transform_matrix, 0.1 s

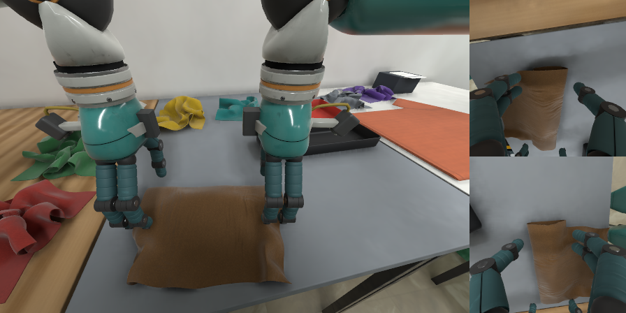R 357 -110 43, -1 0 -100, -98 20 1, 77, tips 0 -48 145, 12 46 146, -12 47 147. L 393 76 41, -1 0 -100, 98 -19 -1, 83, tips 0 50 146, 12 -50 147, -12 -50 147. Base. Head -12 38. Camera 193 -18 248, 77 -17 -61, -21 -98 0
right matrix: -0.203 -0.979 -0.010 0.357 -0.979 0.203 -0.002 -0.110 0.004 0.009 -1.000 0.043; gripper: 0.077; thumb: 0.000 -0.048 0.145; index: 0.012 0.046 0.146; middle: -0.012 0.047 0.147
left matrix: 0.190 0.982 -0.010 0.393 0.982 -0.190 0.001 0.076 -0.001 -0.010 -1.000 0.041; gripper: 0.083; thumb: 0.000 0.050 0.146; index: 0.012 -0.050 0.147; middle: -0.012 -0.050 0.147
base: 0.000 0.000 0.000
head: -0.211 0.661

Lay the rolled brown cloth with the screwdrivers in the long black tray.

right matrix: -0.202 -0.979 -0.009 0.357 -0.979 0.203 -0.001 -0.110 0.003 0.008 -1.000 0.034; gripper: 0.078; index: 0.012 0.047 0.146; middle: -0.012 0.047 0.146
left matrix: 0.190 0.982 -0.009 0.393 0.982 -0.190 0.000 0.076 -0.001 -0.009 -1.000 0.033; gripper: 0.084; thumb: 0.000 0.051 0.146; index: 0.012 -0.050 0.146; middle: -0.012 -0.049 0.147
